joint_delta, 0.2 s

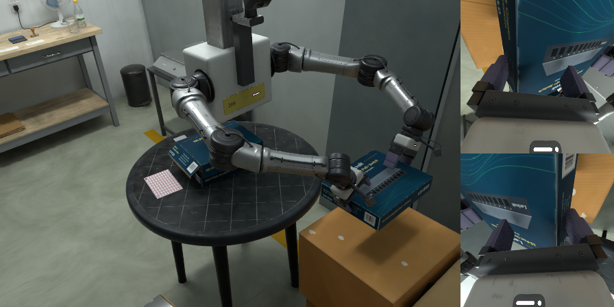R joints 85 18 -97 64 116 -58 37, 645 -19 886, 0 54 -84, 0 -84 -54, 94. L joints 83 37 -93 67 118 -66 22, 645 202 886, 0 -54 -84, 1 -84 54, 94. Torso joints 267. Base. Camera 1247 -886 1724, -70 47 -54, 61 79 -9

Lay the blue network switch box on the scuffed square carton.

R462481490467516540459500 L461481495472517537459500 B500500500
